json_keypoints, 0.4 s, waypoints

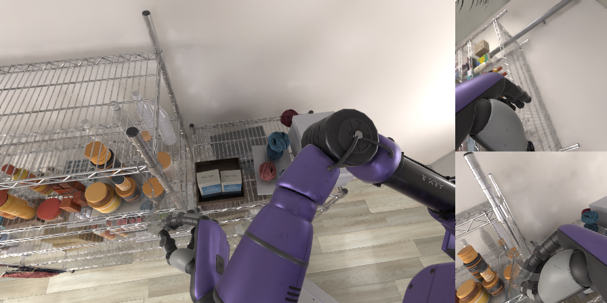R 749 124 277, 82 18 -55, 21 -98 -1, 0, tips 26 67 217, 41 93 219, 11 93 218, -18 75 98, -39 73 89. L 756 365 613, 37 -93 1, -91 -36 20, 168, tips 26 19 216, 37 -182 218, 7 -183 219, -22 -184 213, -49 -181 180. Camera 522 122 936, 33 -40 -85, -79 -61 -2
{"right": {"points": [650.9, 102.6, 342.7, 746.8, 134.2, 277.2, 751.1, 114.7, 277.1], "thumb": [26.1, 67.3, 216.8], "index": [40.7, 93.5, 219.2], "middle": [11.4, 93.1, 218.2], "ring": [-18.0, 74.7, 97.8], "little": [-38.9, 73.4, 89.1]}, "left": {"points": [711.1, 476.3, 611.4, 670.3, 330.8, 631.3, 841.5, 399.2, 594.4], "thumb": [26.3, 18.5, 216.2], "index": [36.9, -182.4, 218.3], "middle": [7.0, -182.9, 219.3], "ring": [-21.9, -184.0, 212.7], "little": [-49.1, -180.8, 180.0]}}

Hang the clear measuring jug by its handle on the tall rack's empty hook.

{"right": {"points": [650.3, 102.5, 338.7, 747.2, 134.4, 274.7, 751.3, 114.8, 274.3], "thumb": [29.2, 98.4, 204.8], "index": [37.4, 77.6, 212.9], "middle": [10.0, 79.9, 211.6], "ring": [-17.9, 74.5, 97.6], "little": [-37.7, 73.4, 89.5]}, "left": {"points": [711.5, 475.8, 611.1, 670.7, 330.3, 631.1, 841.9, 398.7, 594.3]}}
